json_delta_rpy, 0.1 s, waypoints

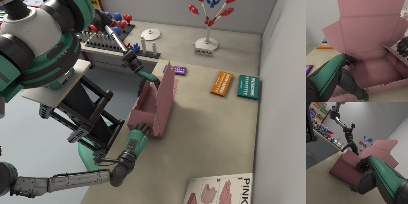R 417 -88 72, -2 58 -81, -4 81 58, 47, tips 15 15 124, 21 77 125, 4 78 125, -13 79 122, -27 81 109. L 371 137 63, 19 -55 -81, -98 -19 -10, 96, tips 15 17 121, 21 -108 123, 7 -112 123, -16 -106 121, -28 -103 103. Base. Camera 670 -374 773, -30 53 -79, 92 37 -11

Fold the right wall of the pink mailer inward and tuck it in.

{"right": {"position": {"x": 1.1, "y": 4.4, "z": -1.3}, "rotation": {"roll": -0.7, "pitch": 0.0, "yaw": -0.1}, "grip": 0.50, "thumb": {"thumb_x": -0.2, "thumb_y": 0.3, "thumb_z": -0.2}, "index": {"index_x": 0.9, "index_y": 1.1, "index_z": -0.2}, "middle": {"middle_x": 0.0, "middle_y": 0.9, "middle_z": -0.3}, "ring": {"ring_x": 0.0, "ring_y": -0.2, "ring_z": 0.0}, "little": {"little_x": -0.1, "little_y": 0.5, "little_z": 0.1}}, "left": {"position": {"x": 0.4, "y": -0.4, "z": -0.7}, "rotation": {"roll": -0.3, "pitch": 0.9, "yaw": 0.1}, "thumb": {"thumb_x": 0.4, "thumb_y": -3.6, "thumb_z": 0.9}, "index": {"index_x": 0.0, "index_y": 0.0, "index_z": 0.2}, "middle": {"middle_x": -3.3, "middle_y": 2.8, "middle_z": 0.2}, "ring": {"ring_x": 2.9, "ring_y": 1.8, "ring_z": 0.2}, "little": {"little_x": 0.2, "little_y": -1.2, "little_z": -0.6}}, "base": {"forward": -0.1, "left": 0.4, "turn_left": 0.1}}
